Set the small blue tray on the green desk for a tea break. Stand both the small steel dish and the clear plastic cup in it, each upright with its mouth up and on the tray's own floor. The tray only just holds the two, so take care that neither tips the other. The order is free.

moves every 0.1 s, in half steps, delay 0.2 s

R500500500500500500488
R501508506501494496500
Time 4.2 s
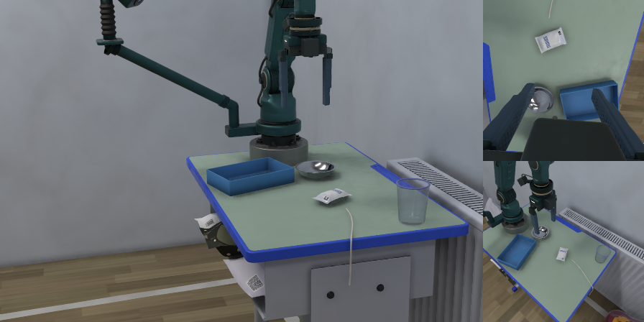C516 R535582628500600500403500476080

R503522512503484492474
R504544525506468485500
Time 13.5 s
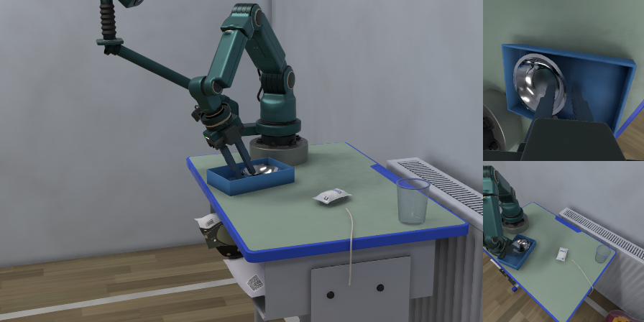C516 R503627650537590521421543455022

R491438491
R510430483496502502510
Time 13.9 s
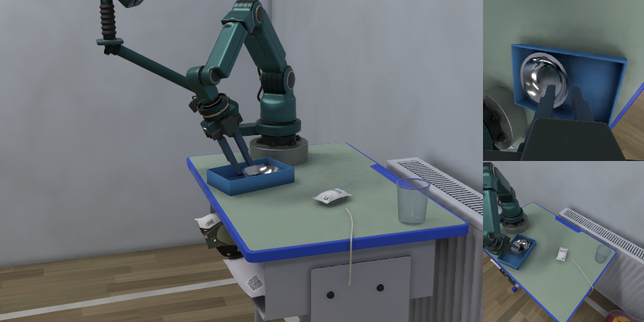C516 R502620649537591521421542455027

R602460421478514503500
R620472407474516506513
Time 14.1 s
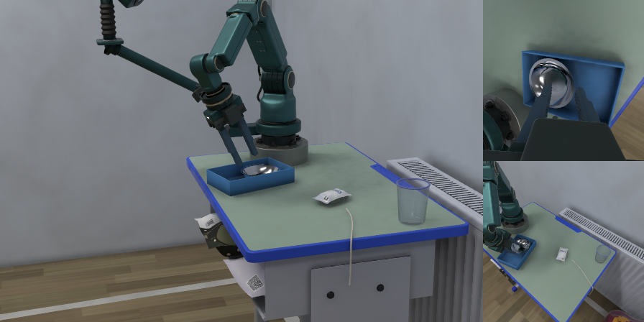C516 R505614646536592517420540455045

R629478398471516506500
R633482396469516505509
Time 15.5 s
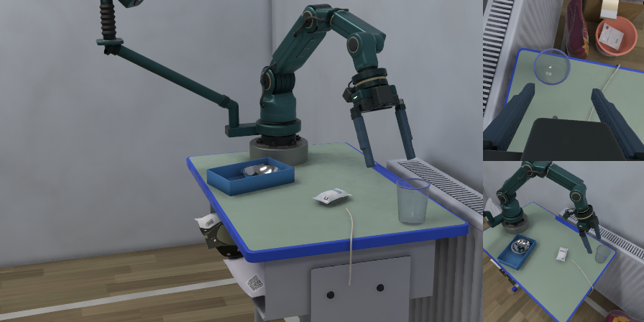C516 R576603590518589458406503466079

R519518484
R508510493
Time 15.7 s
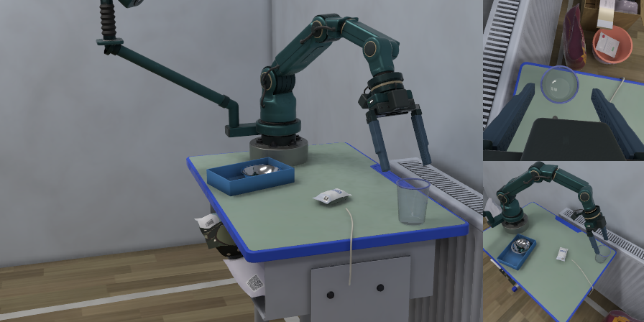C516 R581604586517587453405501467079

hold
hold
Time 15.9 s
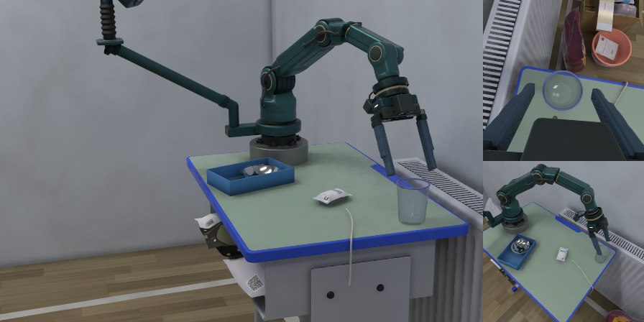C516 R582606585517586452405500468079

hold
R501518496
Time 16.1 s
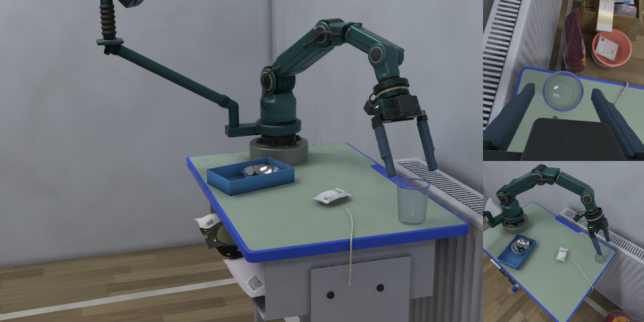C516 R583606585517586451405500468079

R503534490500500500494
R502548487
R503550485500500500494
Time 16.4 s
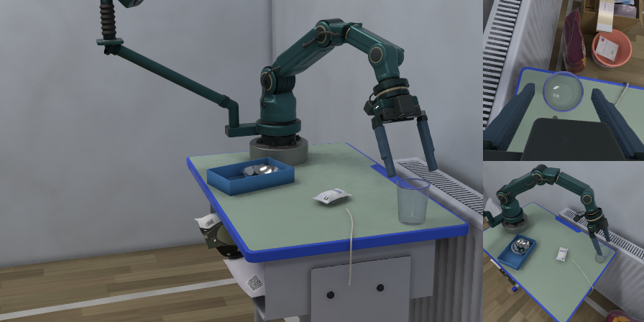C516 R583607584517586451405500467079

R504544488500500500495
R504536491
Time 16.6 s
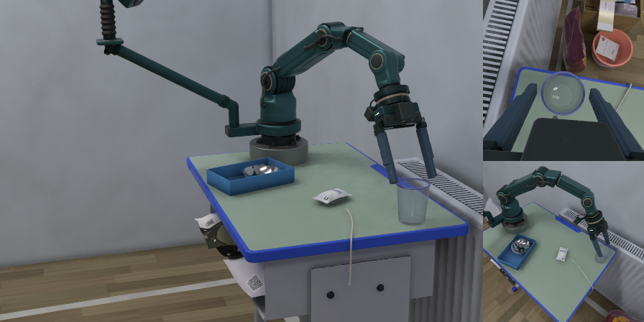C516 R583610583517586451405500467073

R502522494
hold
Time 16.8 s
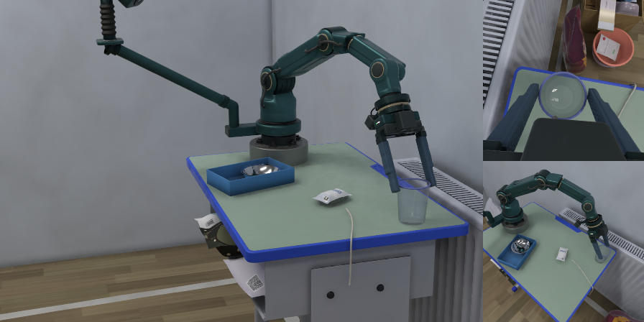C516 R583614582517586452405500467068

hold
R501500498500500500494
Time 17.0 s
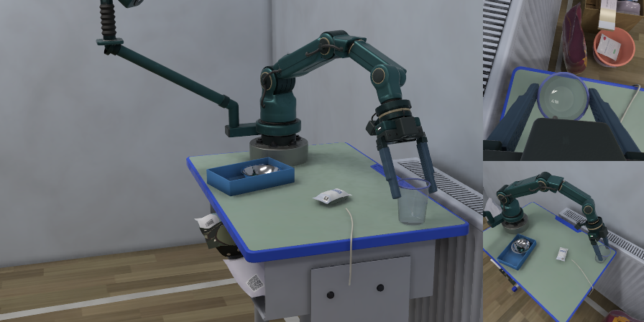C516 R583617582517586452405500467068

hold
R500500500500500500494
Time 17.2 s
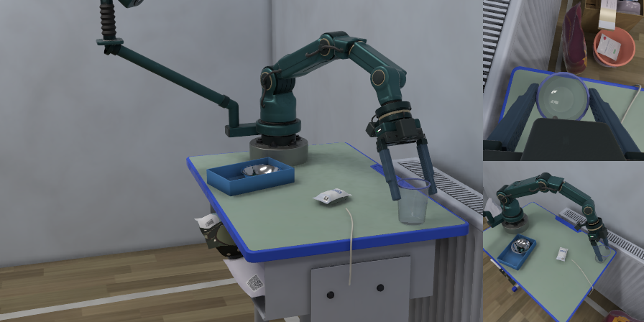C516 R583617582517586451405500468068

hold
hold
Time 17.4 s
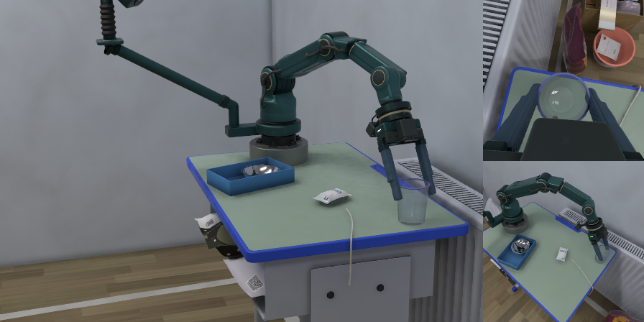C516 R583617581517586451405500468062

hold
R500478500500500500494
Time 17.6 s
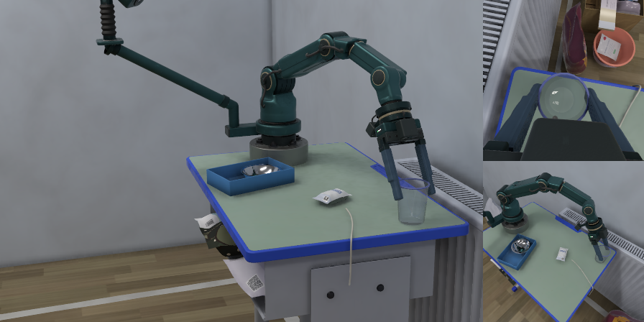C516 R583617581517586451405500468060

R498456503
R481430513500502500500
R461422526500504500500
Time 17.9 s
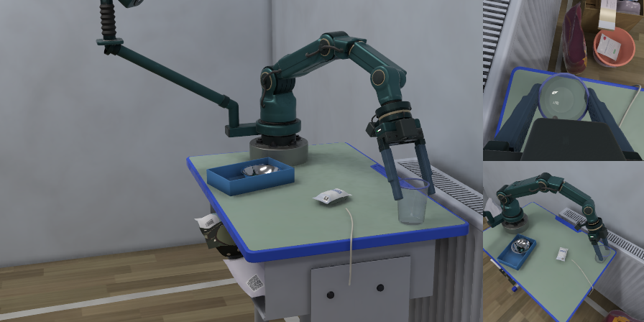C516 R583617581517586452405500468059

R438436541500508500500
R421458554500512500500
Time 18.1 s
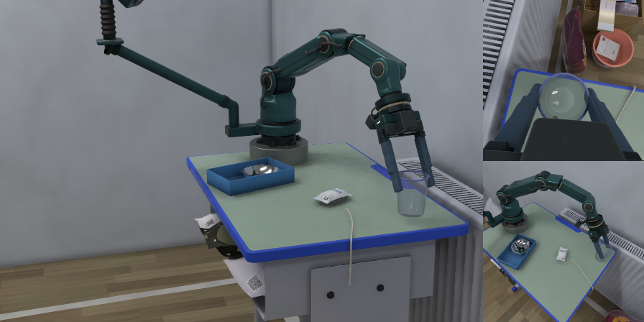C516 R583612582517586451405500468059

R407478563500514500500
R395490572502516501500
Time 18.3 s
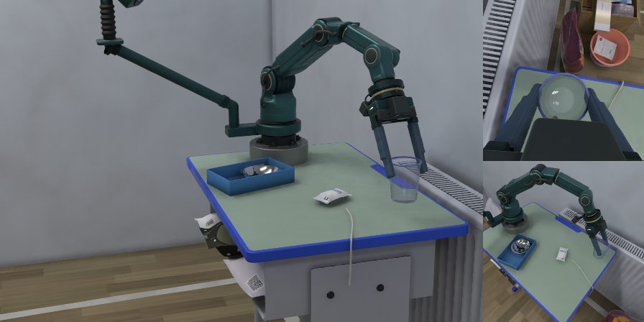C516 R580607584516586451405500469059

R386496578502516501500
R377500584502518501500
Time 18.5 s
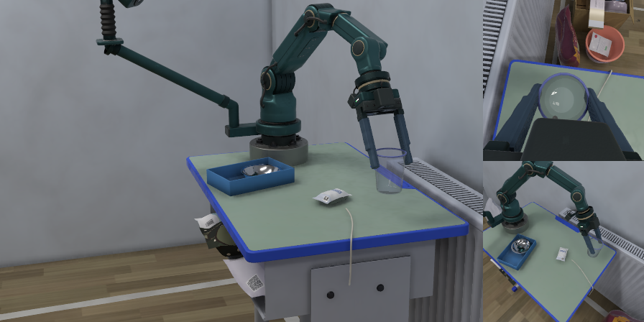C516 R571603589515585450404500473059

R372500587502520501500
R368502589502520501500
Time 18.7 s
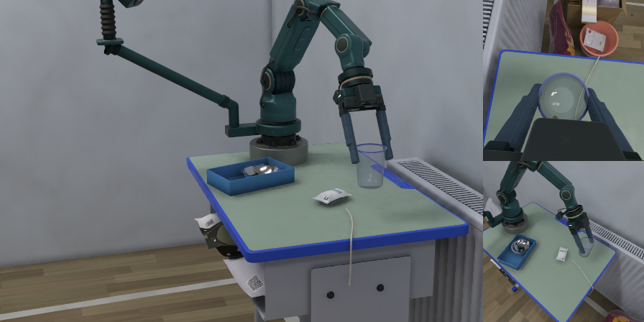C516 R563602595512585450403500477059

R368502589502520501500
R367502591502520501500
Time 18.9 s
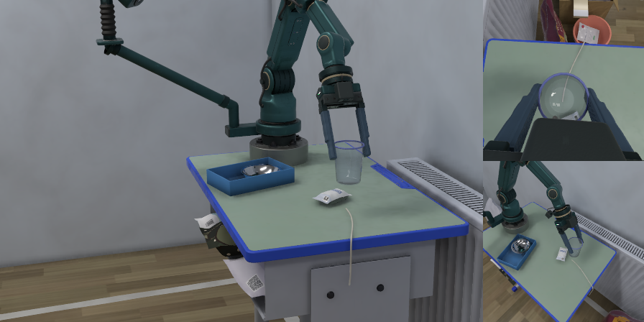C516 R552602602510585449402501482059

R368502589502520501500
R367502591502520501500
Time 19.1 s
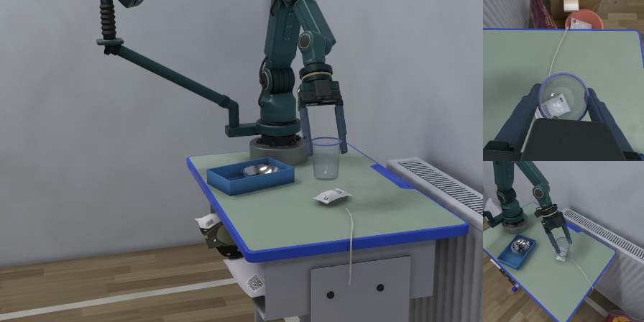C516 R542602610507585449401501487059

R365502590503520502500
R368500589502520504500
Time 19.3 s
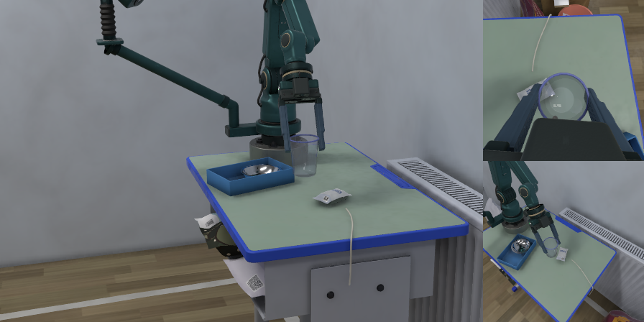C516 R531602617505585448400501492059

R372502587503520502500
R382506580502518501500
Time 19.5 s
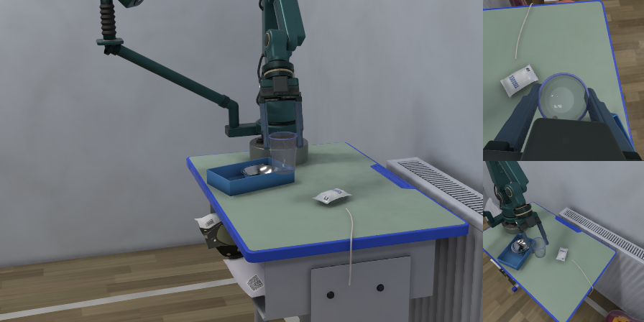C516 R520602624502585448400501498059

R395512569500516500500
R421518551
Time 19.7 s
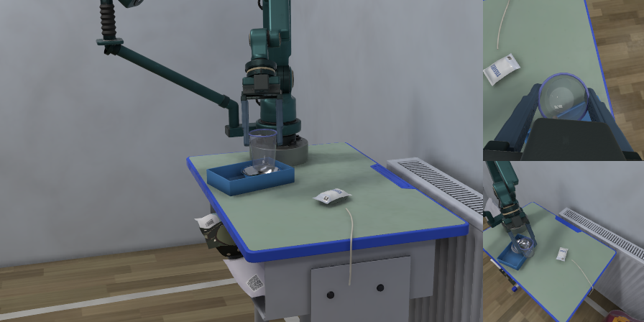C516 R510602631499586449400500503059

R446522533500508503500
R471518516
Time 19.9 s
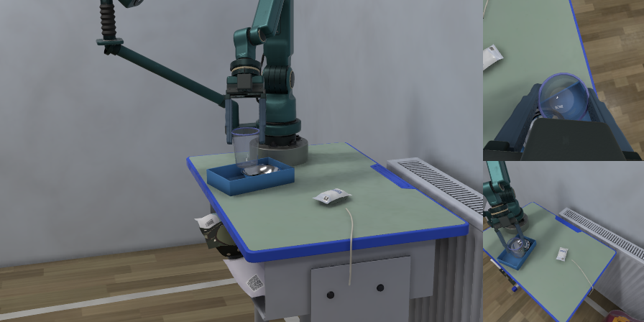C516 R501603638497586449400501508059

R485512507
R493506502500500500500
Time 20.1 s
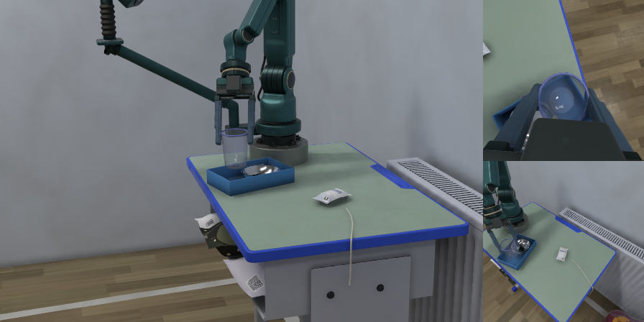C516 R497604640496586449401501510059

R497502500
hold
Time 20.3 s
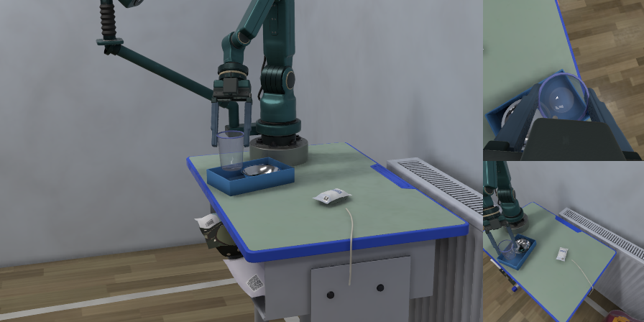C516 R494606642494586449401500511059

hold
hold
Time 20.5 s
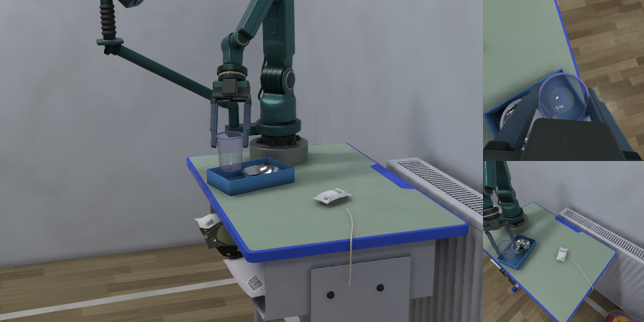C516 R494606642494586449401500511059

R502518501
R502534501
R500546503
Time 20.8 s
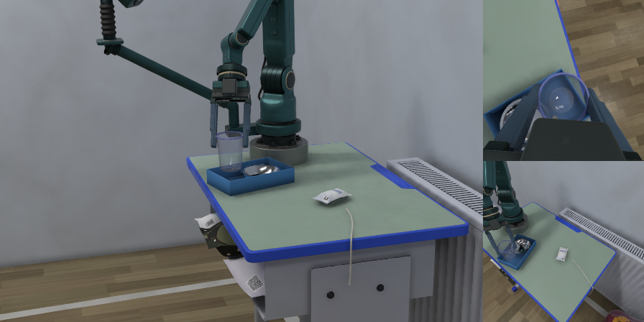C516 R494606642494586449401500511059

R499546502
R499540502
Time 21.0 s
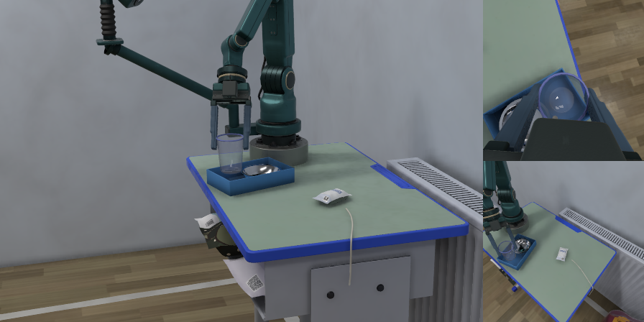C516 R494608642494586449401500511059

R499530502
R500518500
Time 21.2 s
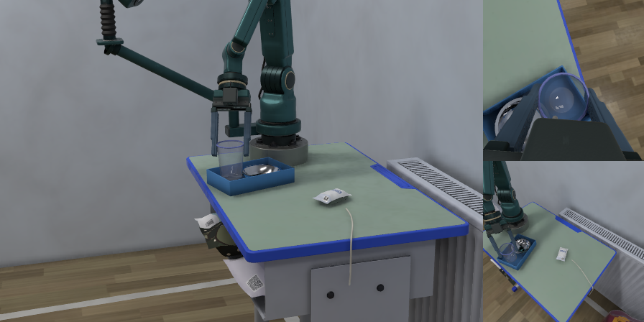C516 R494612642494586449401500511059

hold
R500504500
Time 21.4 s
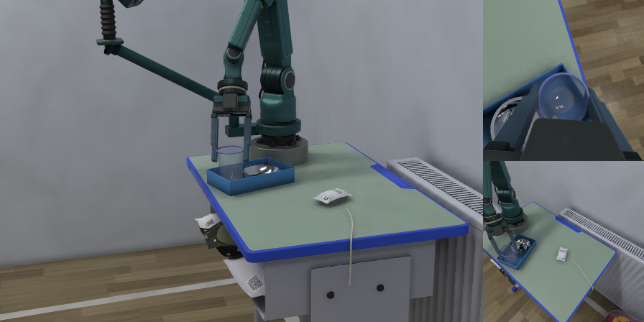C516 R494615642494586449401500511059

hold
hold
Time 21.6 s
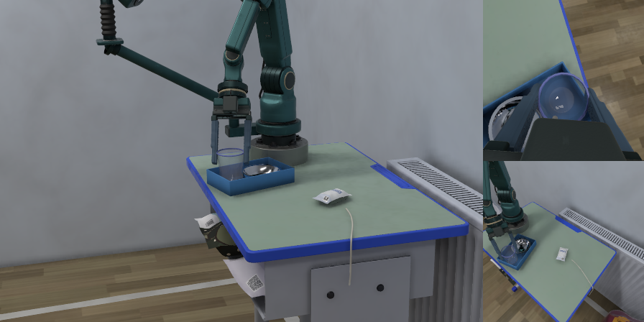C516 R494616642494586449401500511059

hold
hold
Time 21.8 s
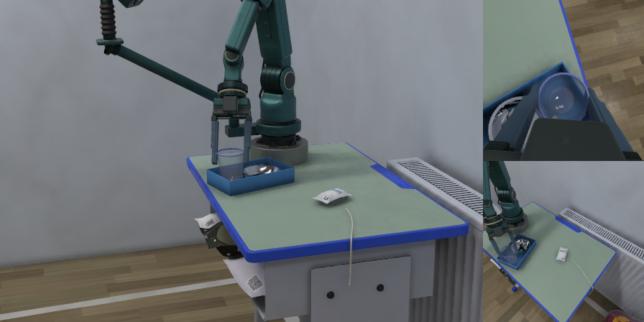C516 R494616642494586449401500511059

R500502500500500500521
hold
hold
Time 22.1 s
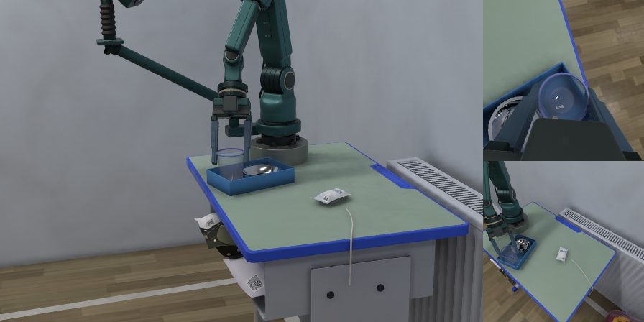C516 R494616642494586449401500511059

hold
R500490500
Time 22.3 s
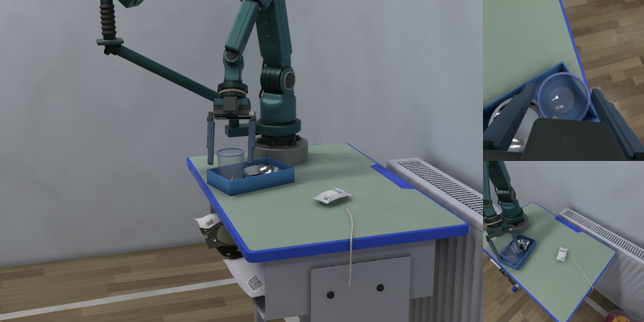C516 R494616642494586449401500511078

R500476500
R501454498
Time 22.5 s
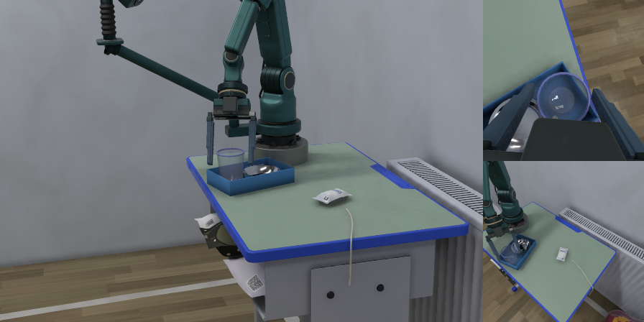C516 R494616642494586449401500511080

R501432498
R498414493
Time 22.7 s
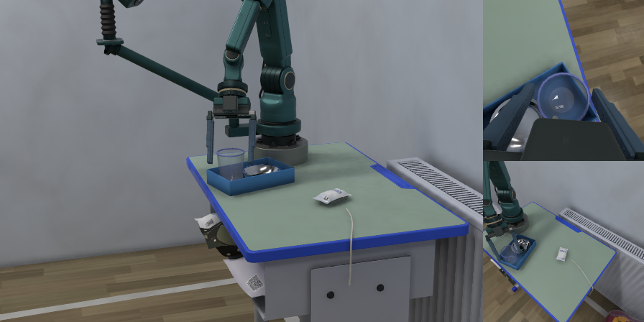C516 R494615642494586449401500511080

R491404489
R489410485
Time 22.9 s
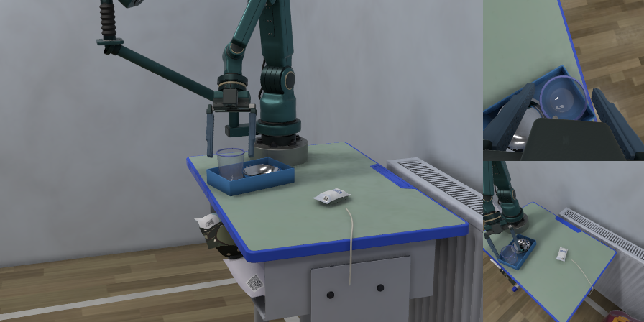C516 R494610642495586449401500511080

R489428485
R491452489
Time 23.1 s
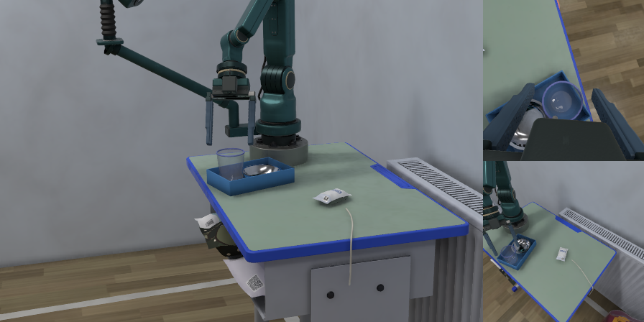C516 R494605641495586448401500511080

hold
R498490496
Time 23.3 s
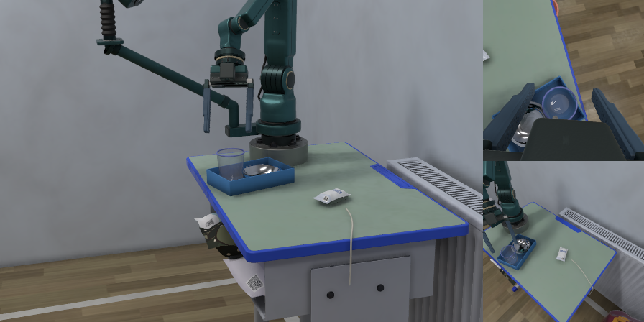C516 R493597640494586449401500511080

hold
hold
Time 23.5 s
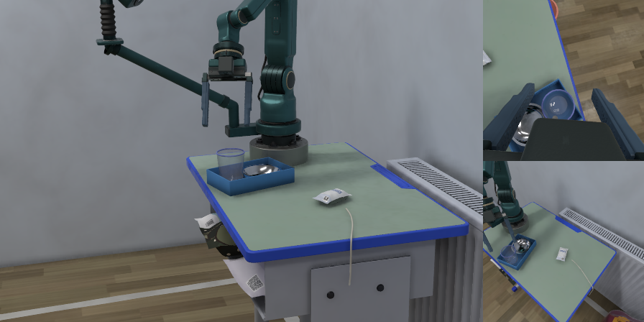C516 R493593639494586449401500511080

hold
hold
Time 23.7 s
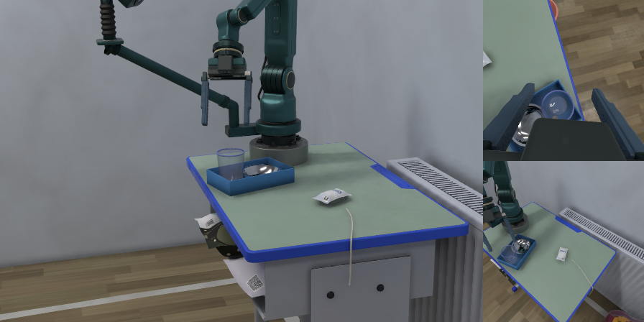C516 R492593639494586449401500511080

hold
hold
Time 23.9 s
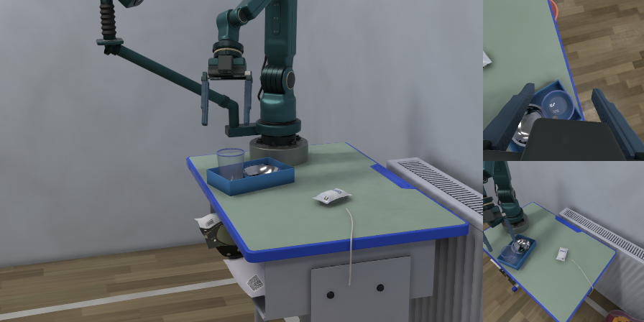C516 R492593639494586449401500511080

hold
hold
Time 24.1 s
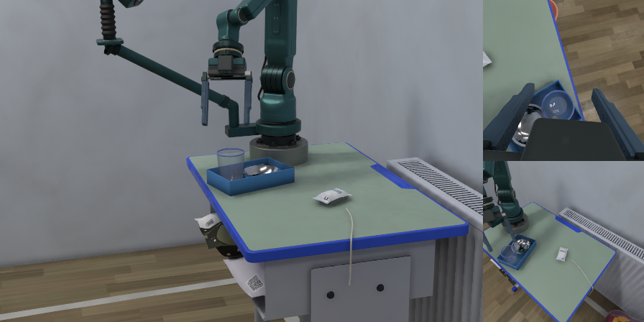C516 R492593639494586449401500511080

hold
hold
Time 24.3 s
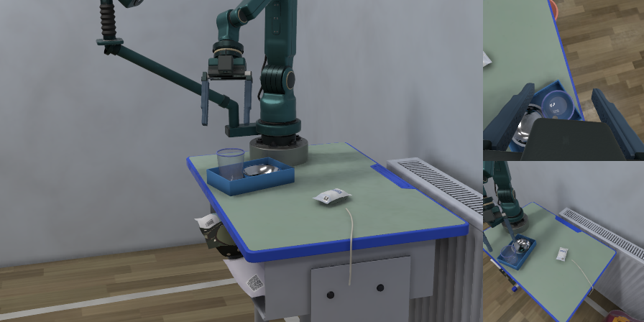C516 R492593639494586449401500511080

done
